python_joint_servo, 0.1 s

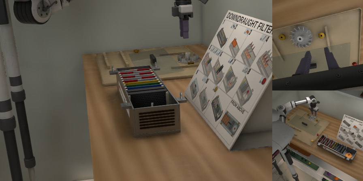R joints -49 101 92 84 79 89 -35, 815 62 931, 0 0 -100, 0 -100 0, 36. Torso joints 603. Base. Camera 393 -1544 1232, 12 94 -30, 99 -15 -6
arm.servo_j([-0.847, 1.761, 1.600, 1.465, 1.378, 1.558, -0.609])
arm.gripper.move(0.036)
torso.move(0.603)
base.move(0.000, 0.000, 0.000)

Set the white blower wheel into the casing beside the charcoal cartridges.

arm.servo_j([-0.853, 1.731, 1.627, 1.341, 1.407, 1.547, -0.478])
